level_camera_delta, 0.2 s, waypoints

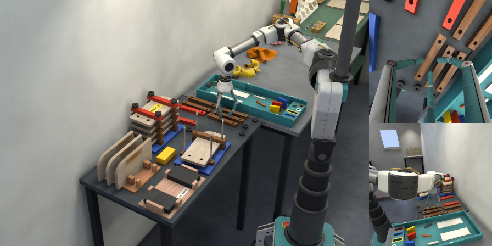R 201 1390 2082, 0 100 0, 56 0 83, 42, tips 0 -28 200, 24 14 200, -23 13 200. Base. Camera 1437, 0 57 82, 100 0 0

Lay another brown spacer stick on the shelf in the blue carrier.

R499522500500500500496t500503500i497498500m503498500 B500500500
